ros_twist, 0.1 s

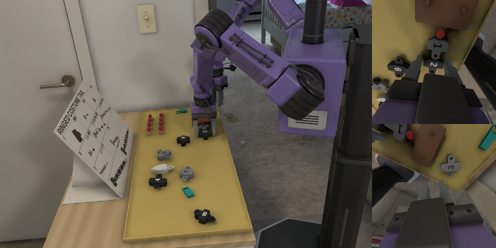R 414 -178 862, 0 0 -100, 87 -49 0, 27. L 418 -4 813, 0 0 -100, -94 -35 0, 59. Base. Camera 55 1128 1500, 32 -82 -48, -94 -32 -8

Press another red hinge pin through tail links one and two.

right_twist: {linear: {x: 0.000, y: 0.000, z: 0.000}, angular: {x: 0.00, y: 0.00, z: 0.00}}
right_gripper: {position: 0.027}
left_twist: {linear: {x: 0.000, y: 0.000, z: 0.080}, angular: {x: 0.00, y: 0.00, z: 0.00}}
left_gripper: {position: 0.059}
cmd_vel: {linear: {x: 0.000, y: 0.000}, angular: {z: 0.00}}
